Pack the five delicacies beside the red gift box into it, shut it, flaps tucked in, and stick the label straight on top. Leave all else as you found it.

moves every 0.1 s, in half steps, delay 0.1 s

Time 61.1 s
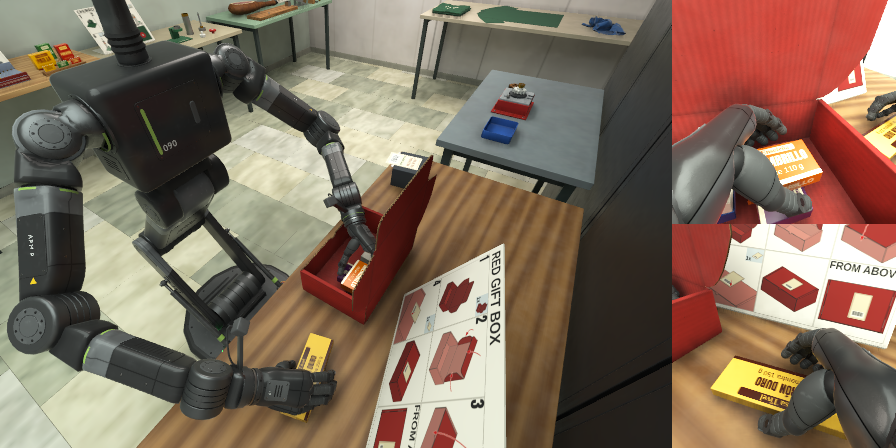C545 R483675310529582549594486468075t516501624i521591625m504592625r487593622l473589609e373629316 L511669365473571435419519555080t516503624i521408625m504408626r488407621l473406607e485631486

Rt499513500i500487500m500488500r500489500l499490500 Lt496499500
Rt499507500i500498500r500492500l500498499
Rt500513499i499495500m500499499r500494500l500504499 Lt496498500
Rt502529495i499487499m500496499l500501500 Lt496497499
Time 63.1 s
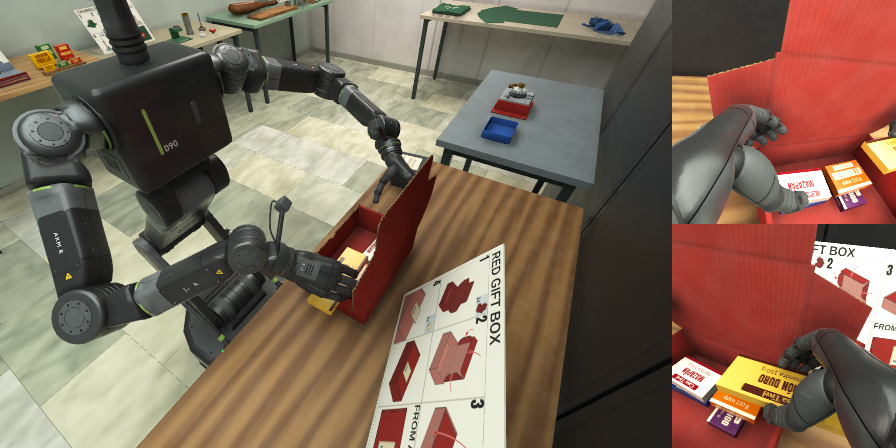C545 R501644354538582542586486451050t515514624i521576625m504581625r488581621l473580609e387631321 L537639406463566434414503551076t515499624i521408625m504408626r488407621l473406607e491603514

R559510609500508500500t500523496i500491499m501490498 L586470606501496517500
R562518597499506498500i500490499 L582470603503498516500
R557526577499504498500 L569474587501498513500
R547526553 L552480564502498510500
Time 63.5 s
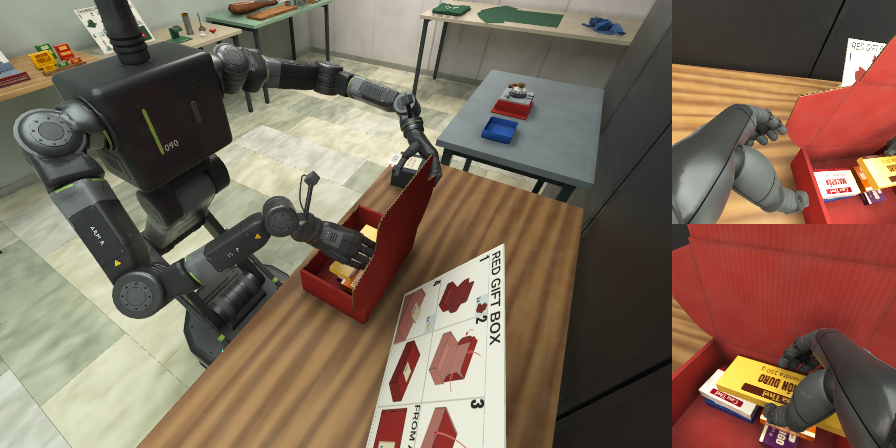C545 R513647374540582540583485447049t515514624i521576625m504581625r488581621l473580609e402637336 L553634426458562434413493549076t515499624i521408625m504408626r488407621l473406607e489601517

R529520531t500522496i500491498 L531486539501498506500
R513508514
Re507496501
Le503492501
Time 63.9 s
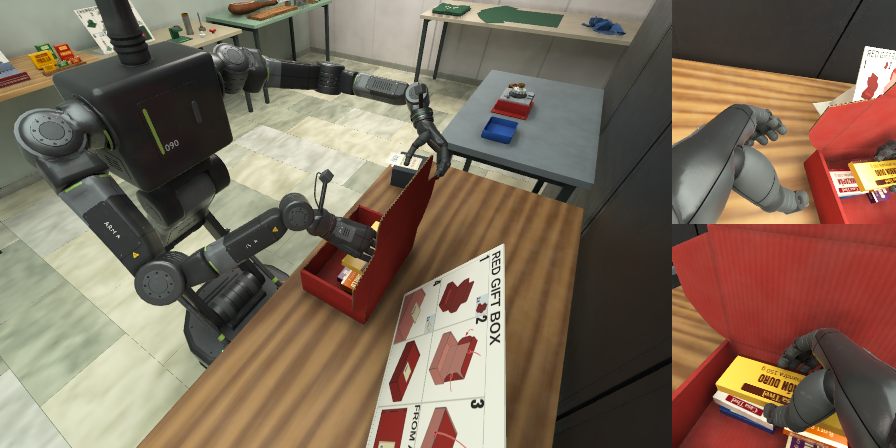C545 R519651380541582540583485446049t515514624i521576625m504581625r488581621l473580609e408637344 L559632433456561434413490549076t515499624i521408625m504408626r488407621l473406607e491600515

hold
hold
hold
hold
hold
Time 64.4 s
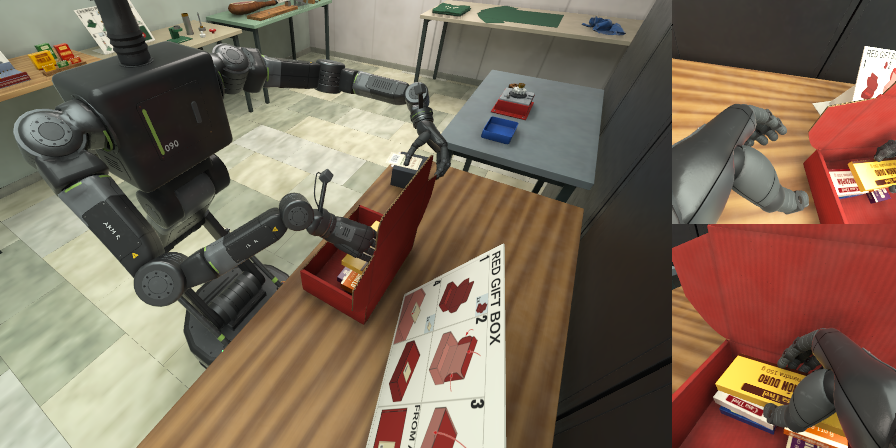C545 R519651380541582540583485446049t515514624i521576625m504581625r488581621l473580609e408637343 L559632433456561434413490549076t515499624i521408625m504408626r488407621l473406607e491599515

R495498498
R494496496 L495496498
hold
R497496497 L495496498
hold
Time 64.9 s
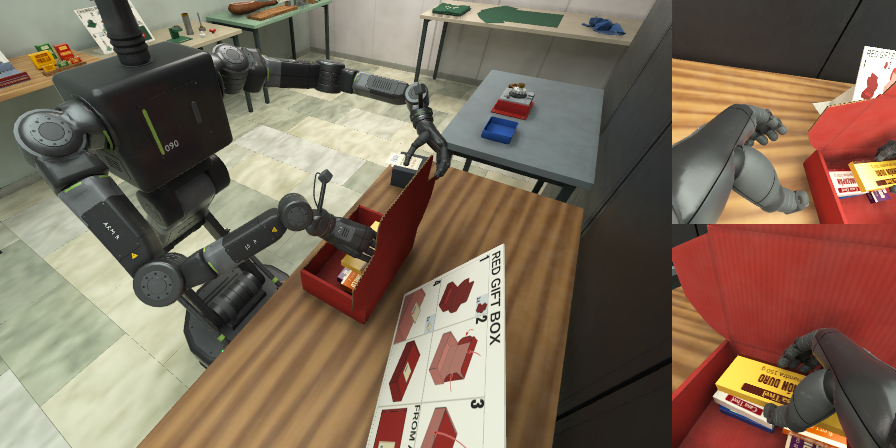C545 R518651380541582540583485446049t515514624i521576625m504581625r488581621l473580609e408637343 L558632433456561434413490548076t515499624i521408625m504408626r488407621l473406607e491599516

hold
R501518497500496500500
R503538497500492500500
R502554495500492500500
R502552495500492500500
